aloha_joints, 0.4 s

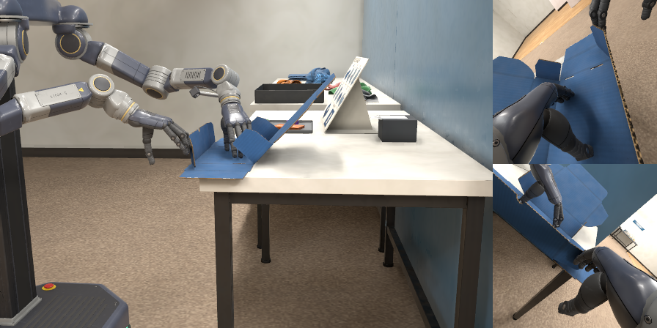R joints 72 53 -101 118 17 -58 45, 487 -182 819, 27 4 -96, 95 15 27, 79, tips 15 0 125, 21 94 126, 4 93 126, -13 94 121, -27 94 107. L joints 11 65 -61 47 78 -63 -45, 627 3 795, 2 -2 -100, -37 93 -3, 96, tips 15 10 122, 21 -106 124, 4 -107 125, -12 -107 122, -28 -103 103. Torso joints 490. Base. Camera 853 -1531 1090, -12 97 -21, 99 12 -1
[0.190, 1.139, -1.066, 0.823, 1.369, -1.094, -0.787, 1.00, 0.015, 0.010, 0.122, 0.021, -0.106, 0.124, 0.004, -0.107, 0.125, -0.012, -0.107, 0.122, -0.028, -0.103, 0.103, 1.264, 0.918, -1.765, 2.060, 0.297, -1.009, 0.792, 0.82, 0.015, 0.000, 0.125, 0.021, 0.094, 0.126, 0.004, 0.093, 0.126, -0.013, 0.094, 0.121, -0.027, 0.094, 0.107, 0.490, 0.000, 0.000, 0.000]

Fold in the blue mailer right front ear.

[0.179, 1.136, -1.074, 0.799, 1.367, -1.102, -0.794, 0.90, 0.015, 0.008, 0.123, 0.021, -0.106, 0.124, 0.005, -0.098, 0.127, -0.012, -0.107, 0.122, -0.028, -0.104, 0.103, 1.028, 0.943, -1.619, 1.925, 0.320, -1.051, 0.830, 0.43, 0.016, 0.027, 0.124, 0.021, 0.079, 0.126, 0.004, 0.085, 0.125, -0.013, 0.087, 0.121, -0.027, 0.089, 0.109, 0.489, 0.000, 0.000, 0.000]
